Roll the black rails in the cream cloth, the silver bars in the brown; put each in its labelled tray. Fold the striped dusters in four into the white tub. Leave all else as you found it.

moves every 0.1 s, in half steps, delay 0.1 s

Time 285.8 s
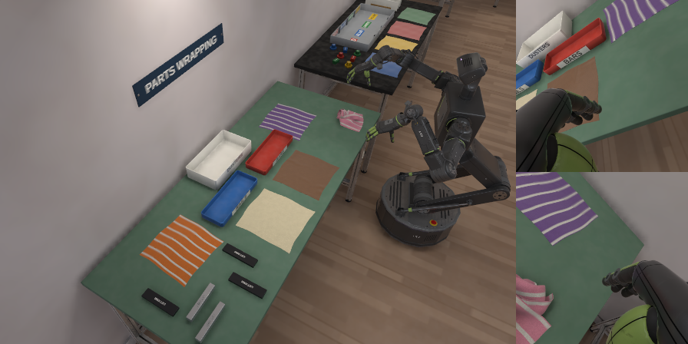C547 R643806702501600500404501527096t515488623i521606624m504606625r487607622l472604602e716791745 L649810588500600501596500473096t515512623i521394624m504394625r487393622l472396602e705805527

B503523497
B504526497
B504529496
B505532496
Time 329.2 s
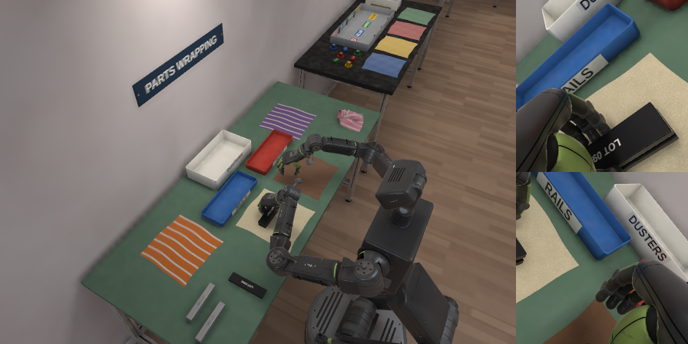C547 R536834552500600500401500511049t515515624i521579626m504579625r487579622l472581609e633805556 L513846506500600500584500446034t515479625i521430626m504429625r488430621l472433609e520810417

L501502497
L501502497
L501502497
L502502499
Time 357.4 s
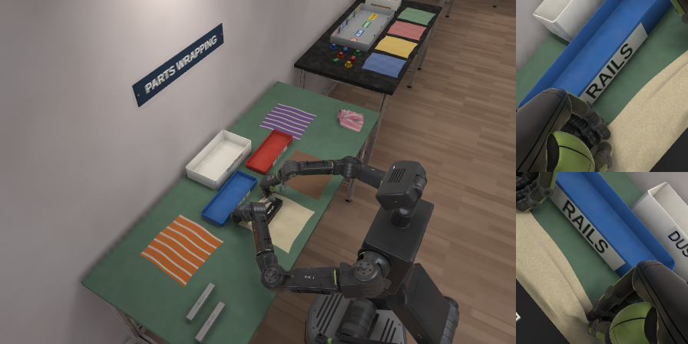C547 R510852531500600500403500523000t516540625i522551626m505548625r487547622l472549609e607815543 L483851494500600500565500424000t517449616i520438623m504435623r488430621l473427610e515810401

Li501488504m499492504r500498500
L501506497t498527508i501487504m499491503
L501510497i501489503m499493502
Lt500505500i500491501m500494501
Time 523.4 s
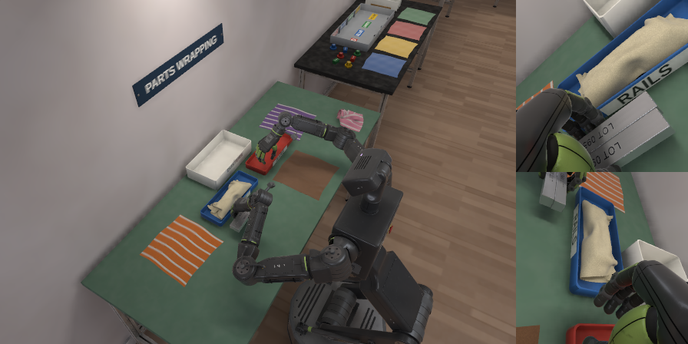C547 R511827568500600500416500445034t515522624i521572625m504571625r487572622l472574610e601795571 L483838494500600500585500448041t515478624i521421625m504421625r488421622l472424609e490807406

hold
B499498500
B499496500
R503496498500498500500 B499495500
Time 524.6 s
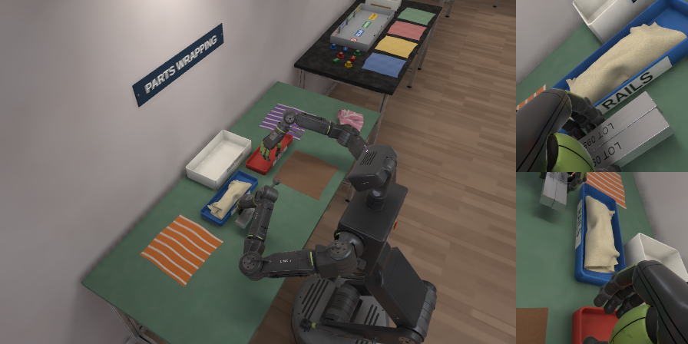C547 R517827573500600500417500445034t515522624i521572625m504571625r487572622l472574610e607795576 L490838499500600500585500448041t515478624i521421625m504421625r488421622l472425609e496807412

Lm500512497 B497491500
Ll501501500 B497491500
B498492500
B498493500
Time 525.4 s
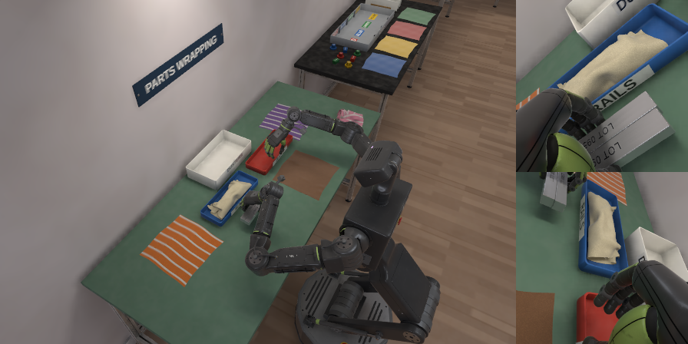C547 R522827577500600500417500444034t515522624i521572625m504571625r487572622l472574610e611795580 L495838503500600500585500448041t515478624i521421625m504421625r488421622l472425609e501807416

hold
B500499500
R501496497 Lt502462485 B499498501
B499496501
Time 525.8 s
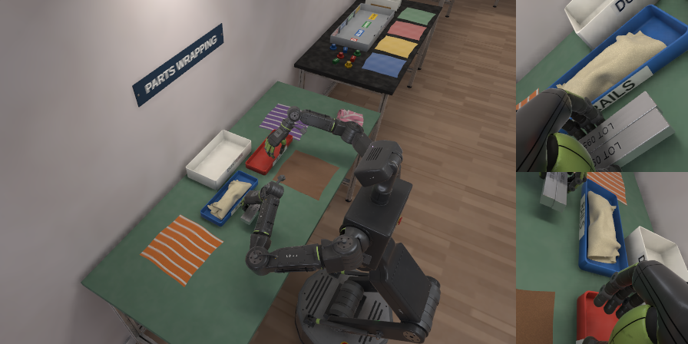C547 R522827578500600500417500445034t515522624i521572625m504571625r487572622l472574610e612795581 L495838504500600500585500448041t515478624i521421625m504421625r488421622l472425609e501807416

B498495500
B498494499
B498493500
B497492500
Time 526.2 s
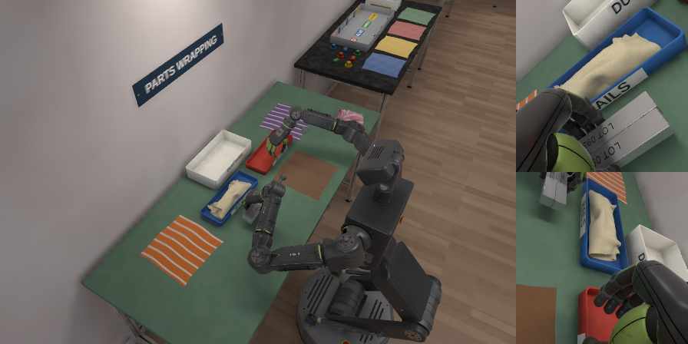C547 R524826579500600500417500445034t515522624i521572625m504571625r487572622l472574610e613795582 L497838505500600500585500448041t515478624i521421625m504421625r488421622l472425609e503807418

B497491500
B497491500
B497491500
B497490500
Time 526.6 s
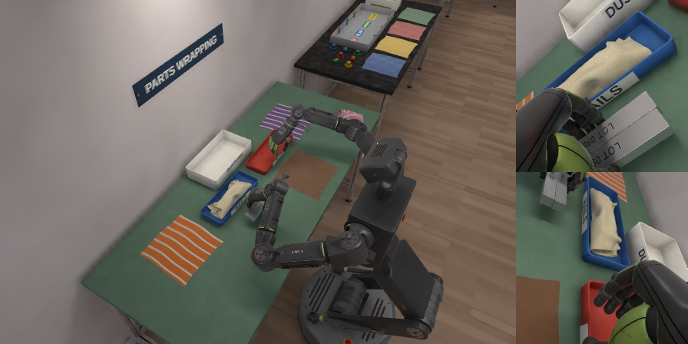C547 R527827582500600500417500445034t515522624i521572625m504571625r487572622l472574610e616795585 L500838508500600500585500448041t515478624i521421625m504421625r488421622l472425609e506807420

B497490500
B497491500
B497492500
B498492501
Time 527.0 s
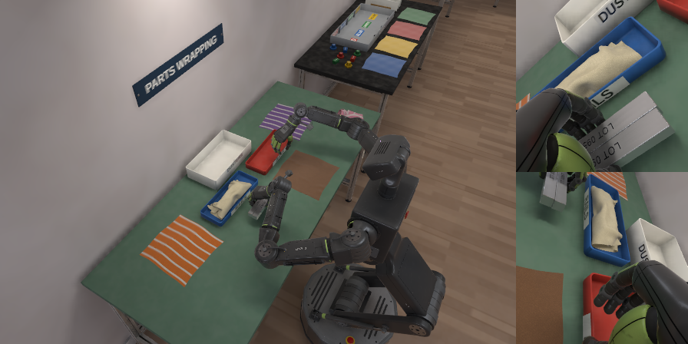C547 R530827585500600500417500445034t515522624i521572625m504571625r487572622l472574610e620795587 L503838511500600500585500448041t515478624i521421625m504421625r488421622l472425609e510807423

B498493500
B498494500
B498495500
B499497500
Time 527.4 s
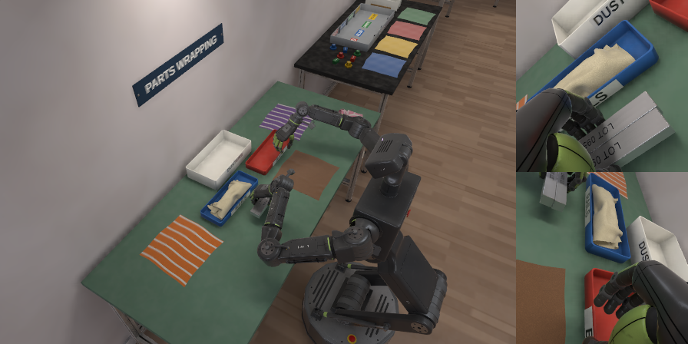C547 R533827587500600500417500444034t515522624i521572625m504571625r487572622l472574610e622795590 L506838513500600500585500448041t515478624i521421625m504421625r488421622l472425609e512807425

B500498500
hold
B499499500
B499498500
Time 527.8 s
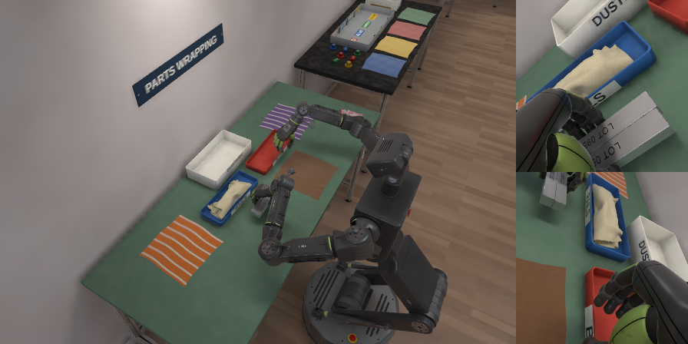C547 R533827587500600500417500444034t515522624i521572625m504571625r487572622l472574610e623795590 L506838513500600500585500448041t515478624i521421625m504421625r488421622l472425609e513807426

B499496500
B498495500
B498494500
B498493500
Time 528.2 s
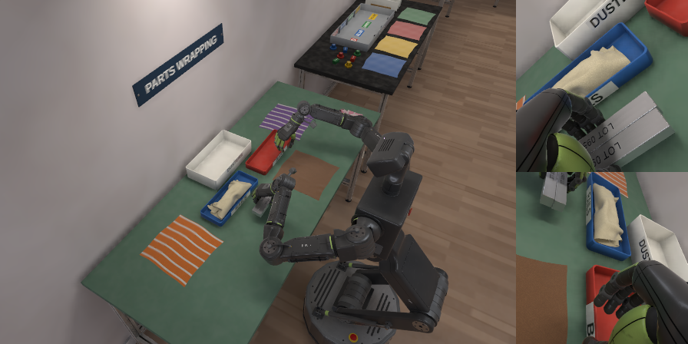C547 R535827588500600500417500444034t515522624i521572625m504571625r487572622l472574610e624795591 L508838514500600500585500448041t515478624i521421625m504421625r488421622l472425609e514807427

B497492500
B497491500
B497490500
B497490500
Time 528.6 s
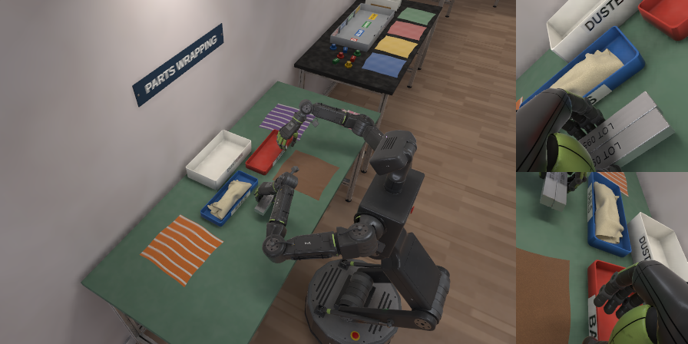C547 R538826591500600500417500444034t515522624i521572625m504571625r487572622l472574610e627795594 L511838517500600500585500448041t515478624i521421625m504421625r488421622l472425609e517807429

B497491500
B497491500
B497491500
B497491500
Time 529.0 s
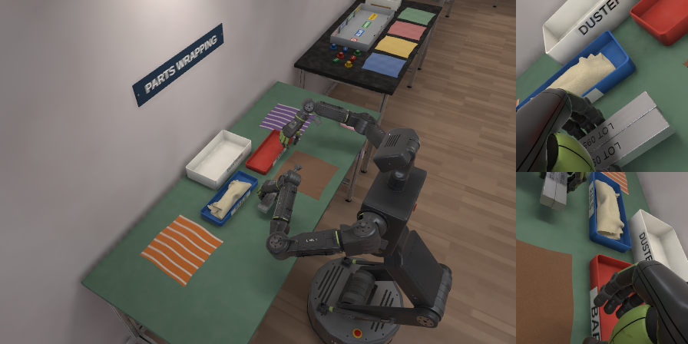C547 R541827594500600500417500444034t515522624i521572625m504571625r487572622l472574610e630795597 L514838520500600500585500448041t515478624i521421625m504421625r488421622l472425609e520807432

B498492500
B498493500
B498494500
B498495500
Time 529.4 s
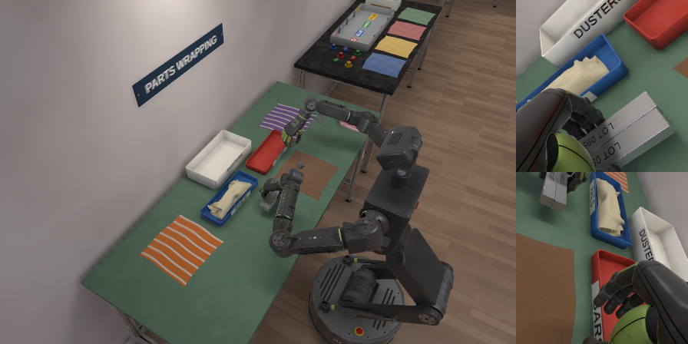C547 R544827596500600500417500444034t515522624i521572625m504571625r487572622l472574610e633795599 L517838522500600500585500448041t515478624i521421625m504421625r488421622l472425609e523807435

B499497500
hold
B500499500
hold
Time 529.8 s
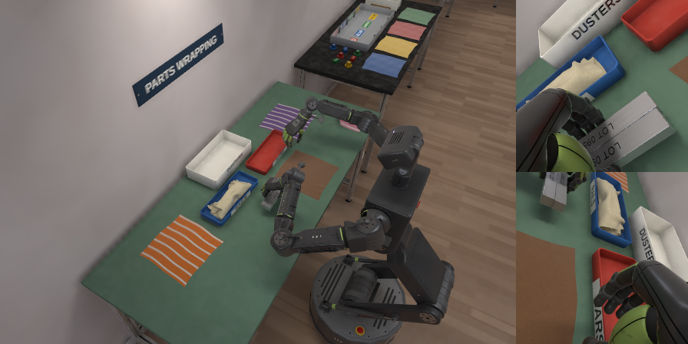C547 R545827597500600500417500444034t515522624i521572625m504571625r487572622l472574610e634795600 L518838523500600500585500448041t515478624i521421625m504421625r488421622l472425609e524807436

B499498501
B499496500
B498494500
B498494500
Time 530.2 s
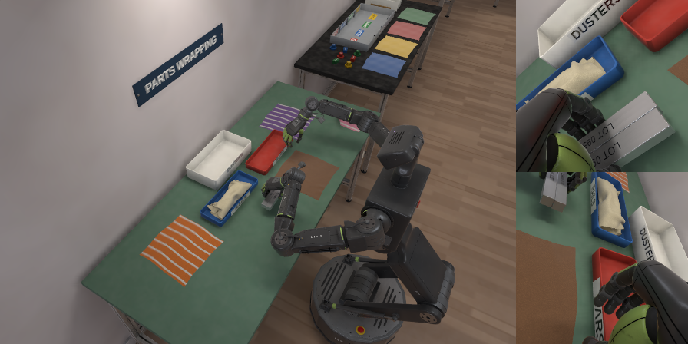C547 R545826598500600500417500444034t515522624i521572625m504571625r487572622l472574610e635795601 L518838524500600500585500448041t515478624i521421625m504421625r488421622l472425609e525807436

B498493500
B497492500
B497491500
B497491500
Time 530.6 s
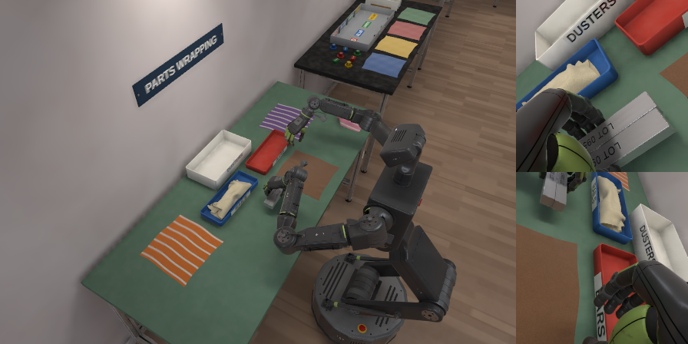C547 R548827600500600500417500444034t515522624i521572625m504571625r487572622l472574610e638795604 L521838526500600500586500448041t515478624i521421625m504421625r488421622l472425609e528807439

B497490500
B497490500
B497490500
B497491500
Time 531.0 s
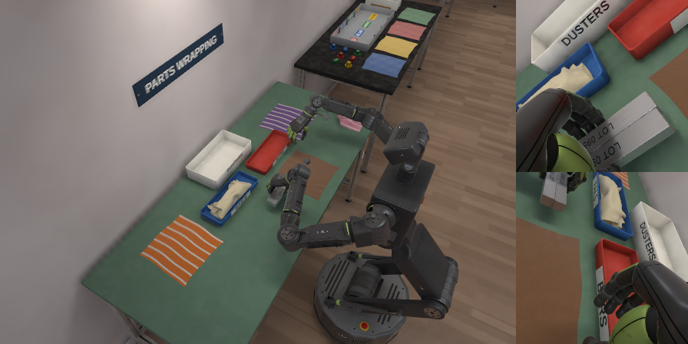C547 R552827603500600500417500444034t515522624i521572625m504571625r487572622l472574610e641795606 L525838529500600500585500448041t515478624i521421625m504421625r488421622l472425609e531807441

Lt502462486 B497492500
B498493500
B498493500
B498494500
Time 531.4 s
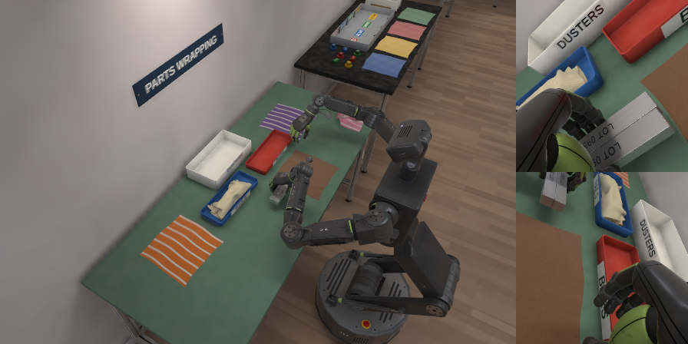C547 R554826606500600500417500444034t515522624i521572625m504571625r487572622l472574610e644795608 L527838531500600500585500448041t515478624i521422625m504421625r488421621l472425609e534807444

Lt502462485 B498496500
B499497500
hold
hold
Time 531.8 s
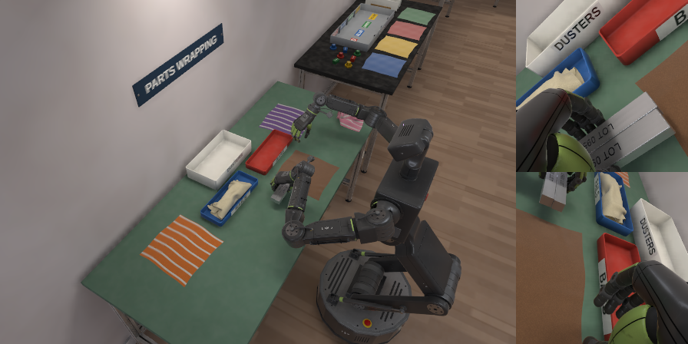C547 R556826607500600500417500444034t515522624i521572625m504571625r487572622l472574610e645795610 L529838533500600500585500448041t515478624i521422625m504422625r488422621l472425609e536807445

Lt503462485 B500499500
B499497500
B499496500
B498495500
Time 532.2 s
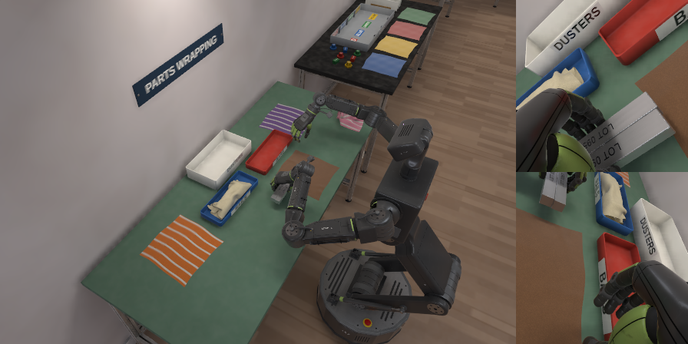C547 R556827607500600500417500444034t515522624i521572625m504571625r487572622l472574610e646795610 L529838533500600500586500448041t515478624i521422625m504422625r488422621l472425609e536807446

B498493500
B498492501
B497492501
B497491500
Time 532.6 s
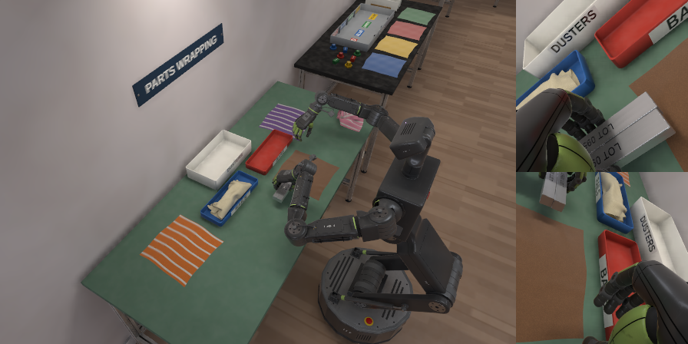C547 R558826609500600500417500444034t515522624i521572625m504571625r487572622l472574610e648795612 L532838535500600500586500448041t515478624i521422625m504422625r488422621l472425609e538807448

B497490500
B497490500
B497491500
B497491500
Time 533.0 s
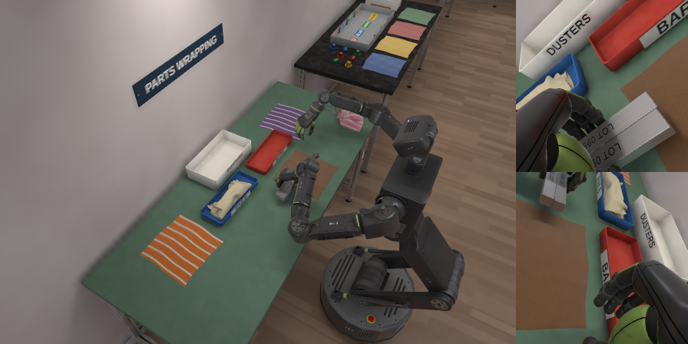C547 R562827612500600500417500444034t515522624i521572625m504571625r487572622l472574610e651795615 L535838538500600500586500448041t515478624i521422625m504422625r488422621l472425609e542807451

B497491500
B497492500
B497492500
B498493500
